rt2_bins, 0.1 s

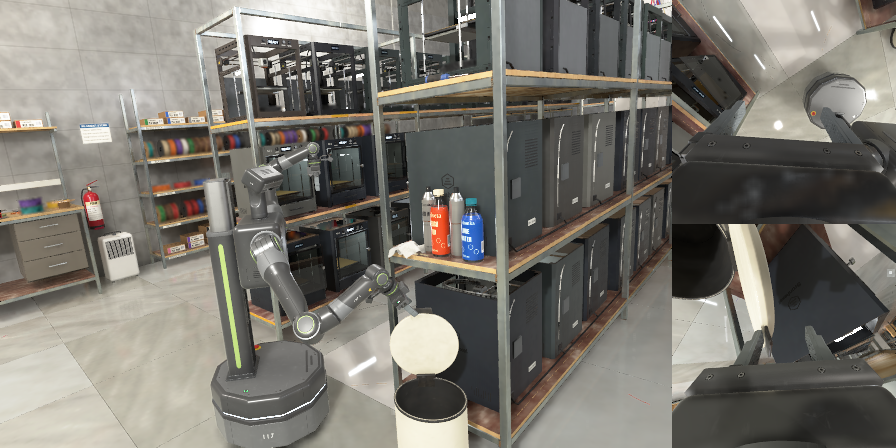R 599 -354 617, 60 28 -75, -6 95 31, 60. L 320 486 999, 0 0 -100, 0 -100 0, 110. Camera 273 -1780 1250, 6 98 -20, 99 -8 -10

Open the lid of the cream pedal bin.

0 128 130 128 127 128 128 116 128 128 128 128 128 128 0
